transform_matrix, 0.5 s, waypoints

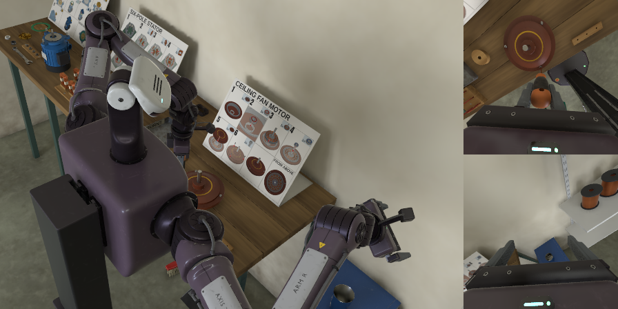R 463 -462 426, 81 -9 -57, -34 -88 -33, 110. L 338 194 205, -4 3 -100, -58 -82 0, 31. Base. Camera -334 -700 1266, 53 52 -67, 75 -65 9
right matrix: 0.473 -0.337 0.814 0.463 -0.465 -0.880 -0.094 -0.462 0.748 -0.334 -0.573 0.426; gripper: 0.110
left matrix: 0.814 -0.579 -0.037 0.338 -0.579 -0.815 0.026 0.194 -0.046 0.000 -0.999 0.205; gripper: 0.031
base: 0.000 0.000 0.000

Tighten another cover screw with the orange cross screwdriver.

right matrix: 0.474 -0.337 0.813 0.464 -0.465 -0.880 -0.095 -0.462 0.748 -0.333 -0.574 0.426
left matrix: -0.112 -0.994 -0.001 0.340 -0.993 0.112 0.043 0.195 -0.043 0.005 -0.999 0.200; gripper: 0.022
